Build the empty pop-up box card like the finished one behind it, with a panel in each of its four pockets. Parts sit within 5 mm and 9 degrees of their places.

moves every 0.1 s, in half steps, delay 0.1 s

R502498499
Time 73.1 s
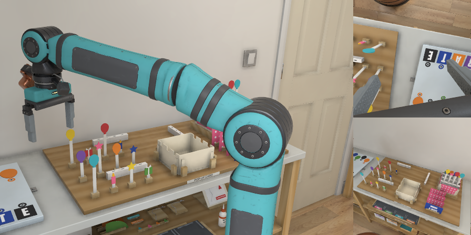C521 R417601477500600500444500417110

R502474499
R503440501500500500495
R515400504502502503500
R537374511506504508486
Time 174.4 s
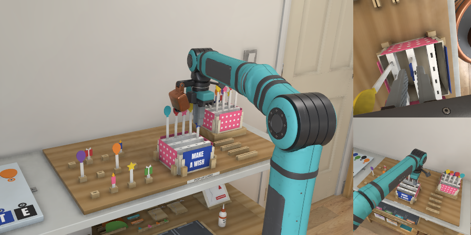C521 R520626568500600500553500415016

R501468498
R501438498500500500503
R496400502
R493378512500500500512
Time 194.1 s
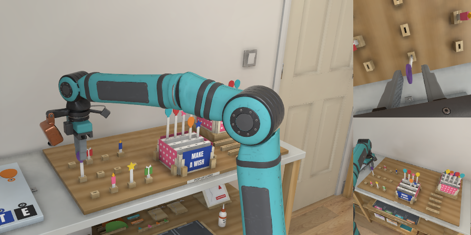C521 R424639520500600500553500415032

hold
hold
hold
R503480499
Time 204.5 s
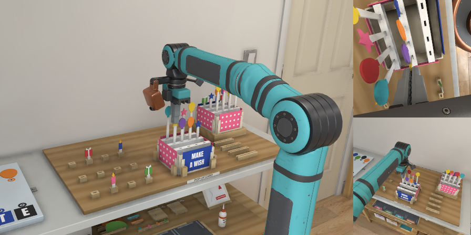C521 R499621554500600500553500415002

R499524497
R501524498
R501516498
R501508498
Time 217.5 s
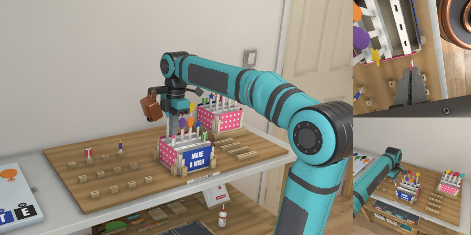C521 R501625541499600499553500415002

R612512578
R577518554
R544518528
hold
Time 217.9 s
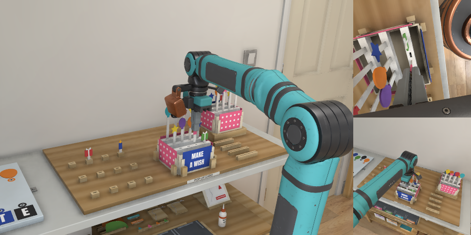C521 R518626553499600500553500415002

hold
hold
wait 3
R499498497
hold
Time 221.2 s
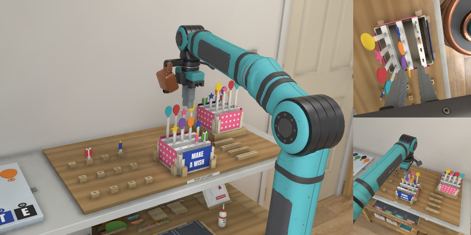C521 R507604556500600500553500415019

R334516530500500500503
R334534530
R334544530
R340558529
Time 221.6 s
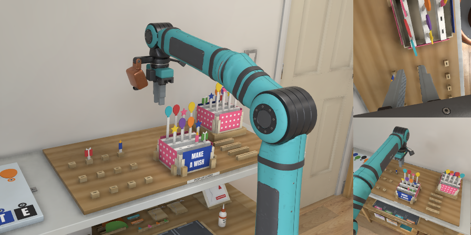C521 R485605561501600500553500415022

R345574528
R365598524
R387622519501500503503
R419644513
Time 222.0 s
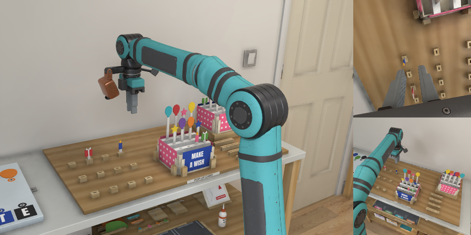C521 R460616566501600500553499415022

R448656507
R472648504
R488624500
R497582498
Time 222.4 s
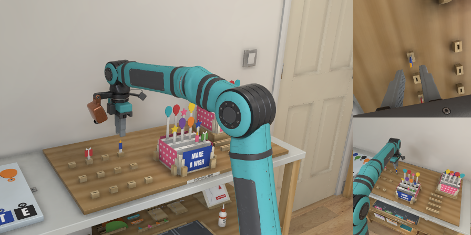C521 R449639568500600500553500415025

R499544497
hold
hold
hold
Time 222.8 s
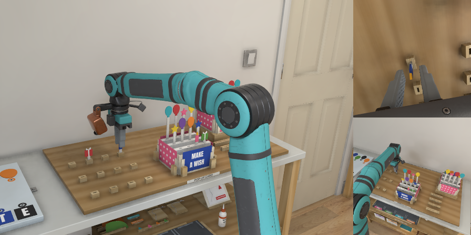C521 R449650568500600500553500415025

R503498499500500500492
R502498501500500500475
hold
hold
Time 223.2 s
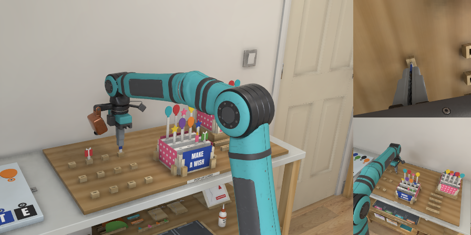C521 R449650568500600500553500415003

hold
R501492498
R501466498
R505432496
R517392487
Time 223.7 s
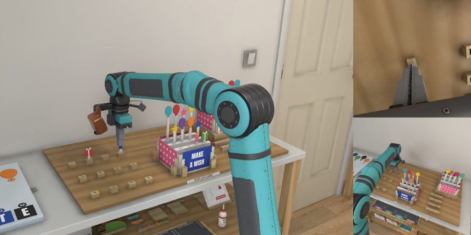C521 R449650569500600500553500415002

R538370474
R569374454
R598392434
R619418419
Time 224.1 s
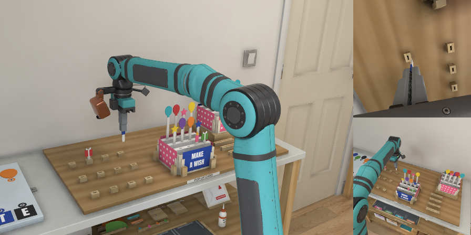C521 R453632566499600500553500415002

R631432412
R636442411
R640450416
R647470432
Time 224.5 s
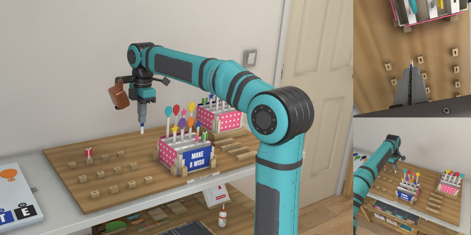C521 R473620553499600500553501415002

R653494457
R650528491
R639552519
R611562530
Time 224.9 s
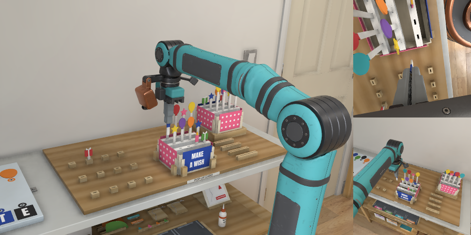C521 R496617545499600500553501415002

R580558527
R544540516
R522520507
hold
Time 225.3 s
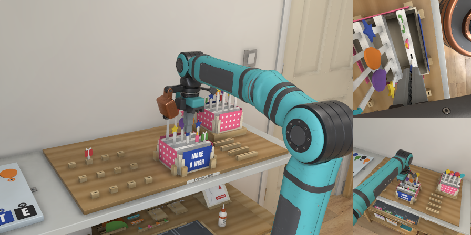C521 R511627549499600500553500415002

hold
hold
R500504500
R498512499
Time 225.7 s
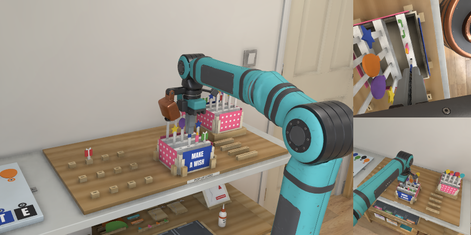C521 R512628549500600500553500415002

R498518499
R499522497
R502522497
R502522497
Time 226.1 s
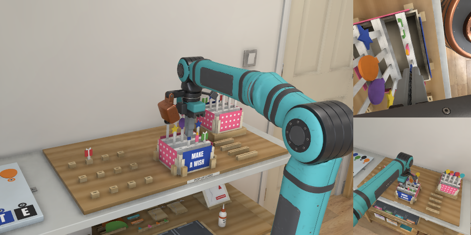C521 R512631549500600500553500415002

R501516498
hold
hold
hold
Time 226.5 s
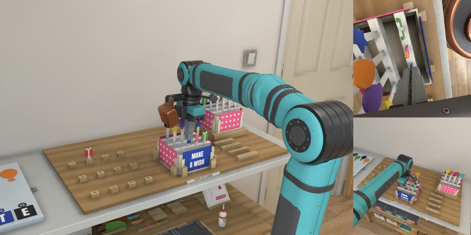C521 R512633549500600500553500415002

hold
R501498498500500500514
hold
hold
hold
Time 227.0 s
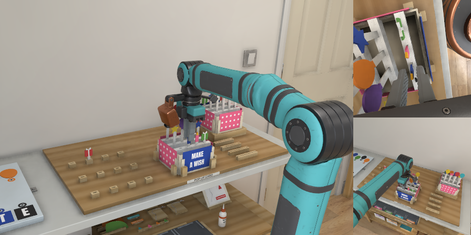C521 R512633549500600500553500415016

R502478497
R502446497
R494402499
R479364499
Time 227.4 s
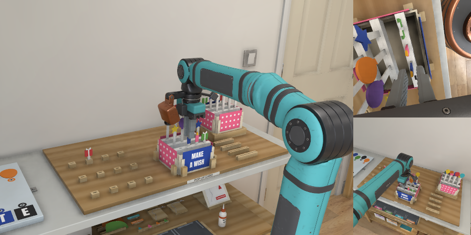C521 R512631549500600500553500415016

R451358500
R415378501
R377424501500500500503
R348474501
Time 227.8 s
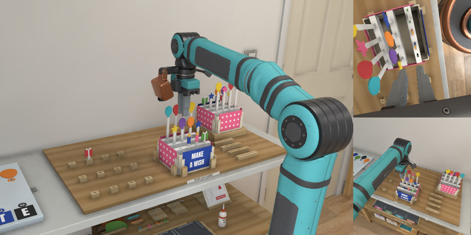C521 R506611550500600500553500415016

R331516502
R326542502
R325556501
R325560501
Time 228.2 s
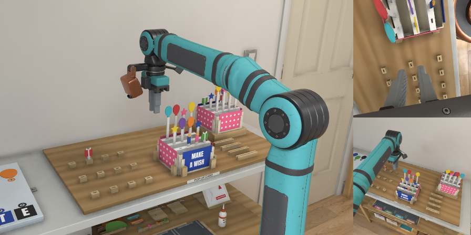C521 R481609550500600500553500415019

R325562501500500500503
R325562501
R327566501
R330572500
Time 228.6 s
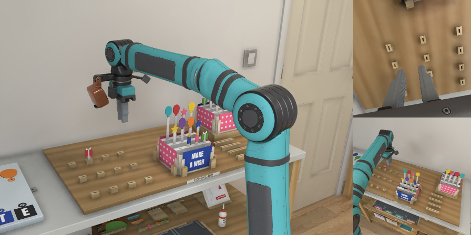C521 R450620551501600500553499415022

R346592501501498503500
R372618501
R413630500
R451624500
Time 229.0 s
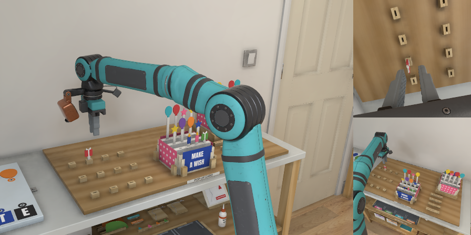C521 R427635552501600500553500416022

R479594499
R494556498
hold
hold
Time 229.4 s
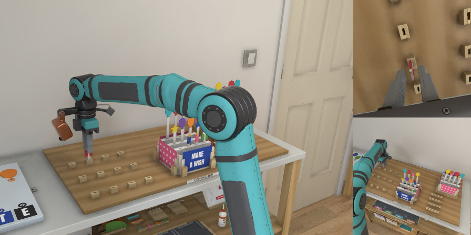C521 R423650552500600500554500416022

hold
hold
R501498498500500500478
hold
hold
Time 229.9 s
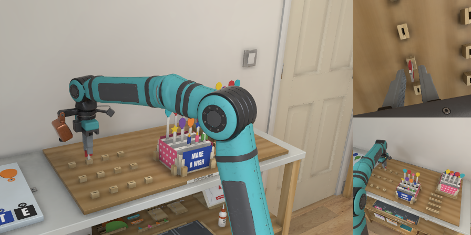C521 R423650552500600500554500416019

hold
R501492498
R503462499
R506424499
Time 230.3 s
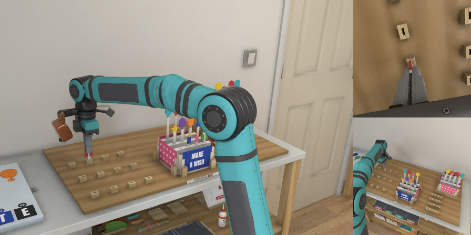C521 R423650552500600500554500416002

R518378497
R537348495
R566342492
R596352490
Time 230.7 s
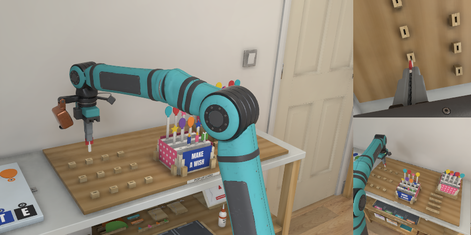C521 R424638552500600500554500416002

R629384487
R654414484
R672452484
R679480484
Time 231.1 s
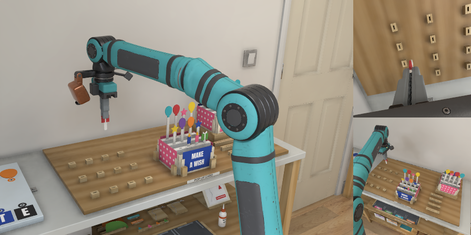C521 R439616550499600500554500416002

R682504483
R683516484
R684522482
R682524483
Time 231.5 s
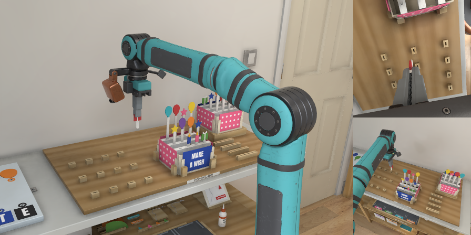C521 R467613548499600500554500416002

R667532483
R645540485
R601558491
R558568494
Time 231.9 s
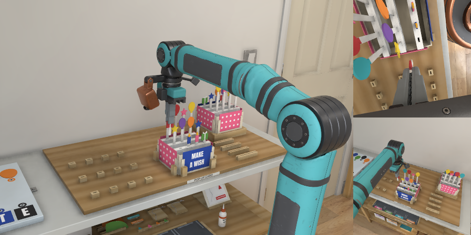C521 R497618545499600500554500416002

R525556497
hold
hold
hold
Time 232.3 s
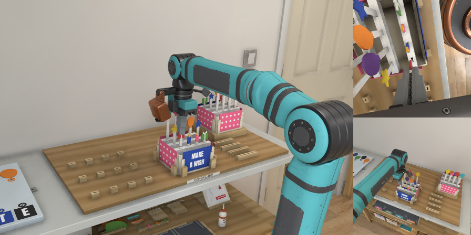C521 R504627545500600500554500416002

hold
R501504498
R499512497
R499518497
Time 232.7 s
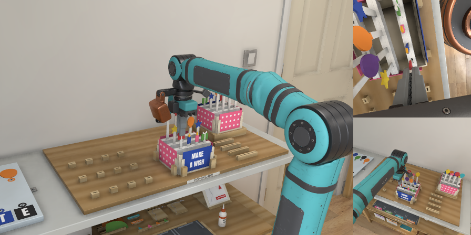C521 R505627545500600500554500416002

R501522498
R501524498
R501524498
R501516498
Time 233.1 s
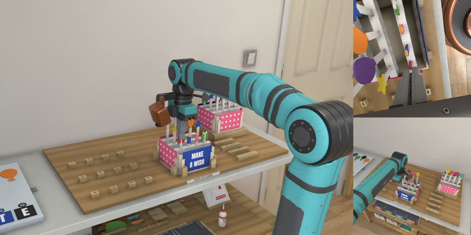C521 R504632545500600500554500416002

hold
hold
hold
R502498497500500500514
hold
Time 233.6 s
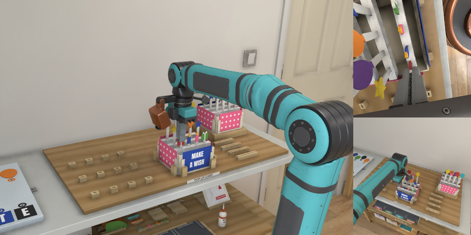C521 R504633545500600500554500416002

hold
R501498498
R501494498
R510470492505500503500
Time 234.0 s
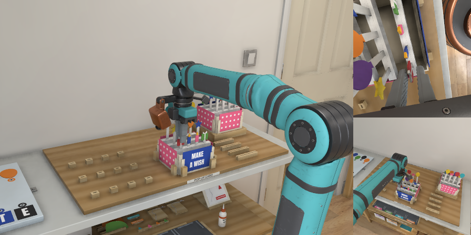C521 R505633545500600500554500416016

R523442486514500509509
R546414472527500517500
R565398461539500525508
R580390452549500531500
